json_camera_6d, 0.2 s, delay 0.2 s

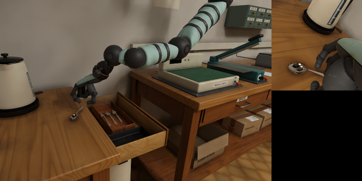R -210 55 703, -9 96 26, -94 -17 31, 13, tips 16 27 108, 23 66 109, 5 43 75, -11 40 67, -27 38 59. Base. Camera 1161, 4 -94 -35
{"arm": {"position": [-0.210, 0.055, 0.703], "rotation": [-0.341, 0.213, -0.916, -0.935, -0.174, 0.308], "gripper": 0.013, "thumb": [0.016, 0.027, 0.108], "index": [0.023, 0.066, 0.109], "middle": [0.005, 0.043, 0.075], "ring": [-0.011, 0.040, 0.067], "little": [-0.027, 0.038, 0.059]}, "base": [0.000, 0.000, 0.000]}

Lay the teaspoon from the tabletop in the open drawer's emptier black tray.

{"arm": {"position": [-0.228, 0.068, 0.723], "rotation": [-0.331, 0.212, -0.919, -0.938, -0.182, 0.296], "gripper": 0.013, "thumb": [0.016, 0.027, 0.108], "index": [0.023, 0.067, 0.109], "middle": [0.005, 0.044, 0.074], "ring": [-0.011, 0.040, 0.067], "little": [-0.027, 0.038, 0.059]}, "base": [0.000, 0.000, 0.000]}
